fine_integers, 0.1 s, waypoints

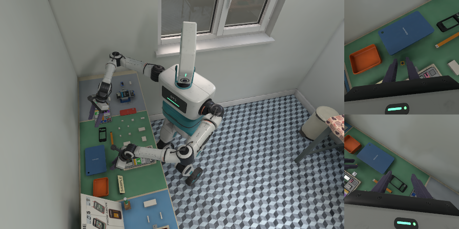R 528 -336 982, 50 -3 -87, -7 -100 -1, 70. L 599 -64 850, 32 -42 -85, -79 -61 0, 29. Base. Camera 824 588 2122, -48 -42 -77, -70 71 5
52828,-33592,98207,30212,-1035,8116,7031,59943,-6420,85039,25230,-12366,7189,2950,0,0,0

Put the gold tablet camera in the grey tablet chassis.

52833,-33587,98205,30213,-1033,8117,7031,59933,-6574,84144,25342,-12191,7240,2998,6,-1,0
